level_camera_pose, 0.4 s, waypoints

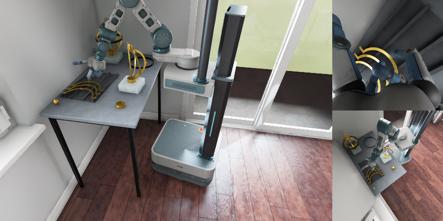R -470 638 1152, -49 86 12, 84 50 -20, 84, tips 0 -126 136, 22 0 157, 0 -23 99, -23 0 158. Base. Camera 1457, 1 62 78, 100 -2 0
R383659538451586512584550480084t500500500i500500500m500500500r500500500 B500500500

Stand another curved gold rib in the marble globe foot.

R383664538m500500501
